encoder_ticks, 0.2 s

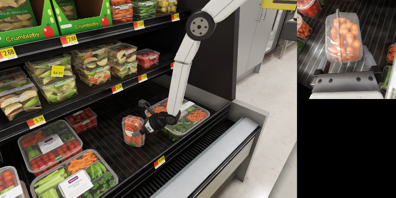R joints -27 128 44 0 -46 0, 522 207 96, 72 36 -59, 45 -89 0, 68. Camera -11 575 656, 66 -53 -53, -65 -76 -4
1745,3503,2552,2047,1521,2048,68

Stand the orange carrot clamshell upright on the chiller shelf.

1745,3512,2539,2048,1515,2047,68
